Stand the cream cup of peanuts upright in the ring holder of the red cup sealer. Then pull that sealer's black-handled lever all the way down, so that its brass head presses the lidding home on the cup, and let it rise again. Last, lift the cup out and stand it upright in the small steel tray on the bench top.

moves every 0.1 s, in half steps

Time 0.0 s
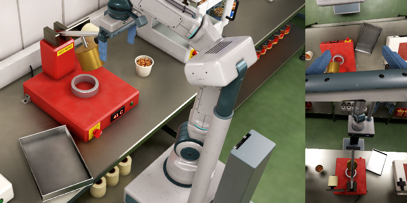C544 R492711523499600500436499423110e567698509

hold
R503506508499504501500
R507518519497510503500
R514534536495518506500
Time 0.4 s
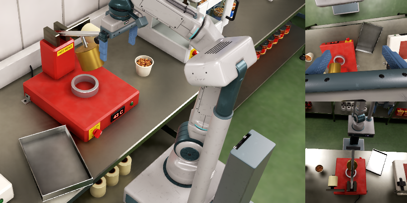C544 R493713525498600498433497426110e568698509

R519548551492524509500
R524558564489530512500
R524564569488534513500
R526566571488534513500
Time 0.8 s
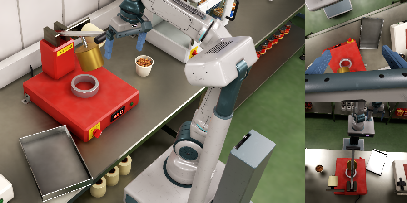C544 R498726539488599492419486443110e577699507

R524566572487534512500
R524564572487534512500
R524564572487534512500
R524566572487534512500
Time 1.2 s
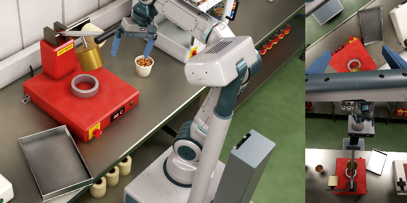C544 R503739553477596486410474466110e582700505

R526566573487534512500
R524566575485534511500
R523566574484534512500
R523566574484534512500
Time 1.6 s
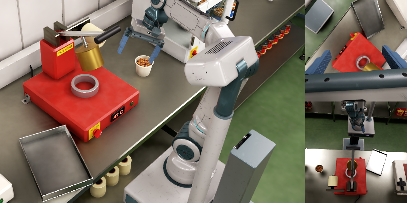C544 R508753569465592482407463492110e579700506

R526566573484534512500
R526564573484532512500
R524564575484532512500
R523566576484532512500
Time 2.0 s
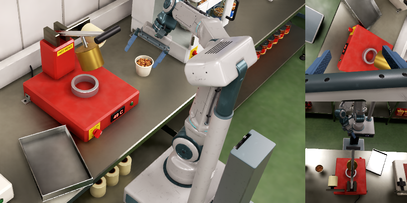C544 R513767584453586481412456519110e570698512

R523566576481532513500
R523566576481532513500
R525566578481532513500
R526566576481532513500
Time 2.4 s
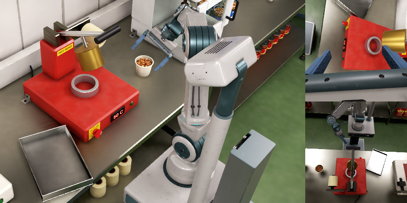C544 R519780600441578482424452544110e554700527

R526566579480532514500
R525566581480530514500
R526568579480530514500
R526568579480530514500
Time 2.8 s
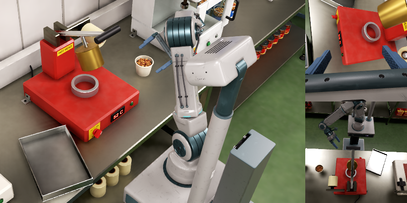C544 R524794617430569485440454566110e542709549

R526566579478528516500
R528566580478528516500e494576609
R528568583477528517500
R528568583477528517500
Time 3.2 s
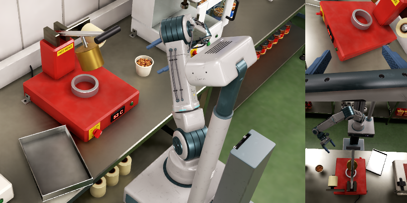C544 R530808634420559489460461583110e540724572

R529568582477528517500
R529568582477528517500
R528568583477526517500
R529568585476524519500
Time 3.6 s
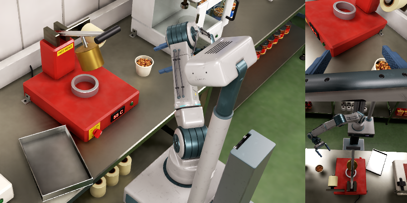C544 R536823651412547496481472594110e548742590

R529566585476524519500
R529566585477524520500e554606553
R528566586477524520500
R528566583477522520500
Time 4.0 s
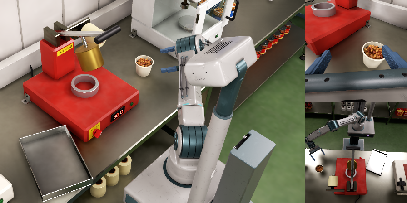C544 R542837668406534503499488599110e560765601

R527560578478520518500
R522548562484516515500
R513532546488512511500
R506516527
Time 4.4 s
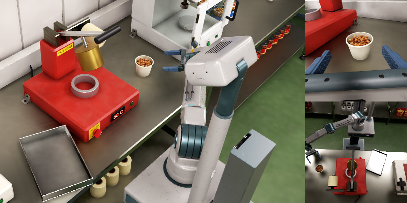C544 R546846679404525509509500600110e572785605

R502506513499504501500
hold
hold
R499498499500500500500
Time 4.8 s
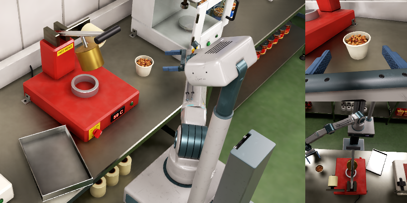C544 R547847680404524510510500599110e573787605

hold
R496502499
R482512503
R466524505
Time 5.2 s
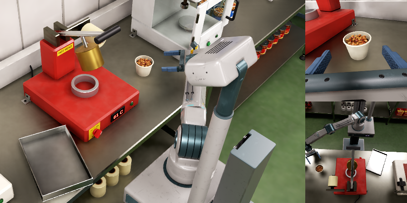C544 R544848680403524510510500599110e572787605

R450532509
R440536508
R433532510
R431526509e462522504
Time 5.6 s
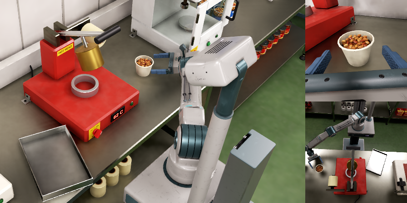C544 R532855682403524510510500599110e567792606

R441518506
R449510506500500500486
R459504504
R468504503
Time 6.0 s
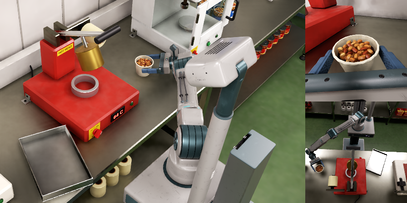C544 R521857683403524510510500599096e561795606

R482502503
hold
hold
hold
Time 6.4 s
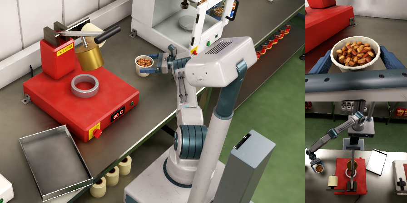C544 R520857684403524510510500599096e560795606

hold
R499500499500500500497
hold
R499500499500500500497
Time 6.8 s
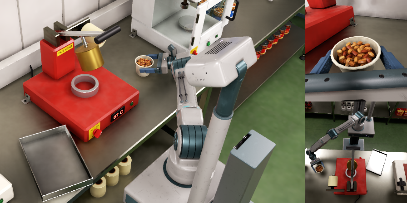C544 R520857683403524510510500599092e560795606

R501498499500500500497
R501498499500500500497
R500500500500500500497
R500500500500500500497
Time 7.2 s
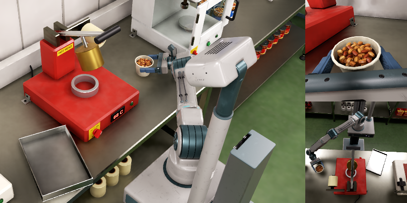C544 R520857683403524510510500599086e560795606

R500500500500500500497
R500500500500500500497
R500500500500500500497
hold
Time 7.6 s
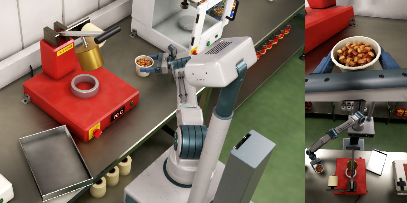C544 R520857683403524510510500599084e560795606

R500500500500500500497
hold
hold
R504482498
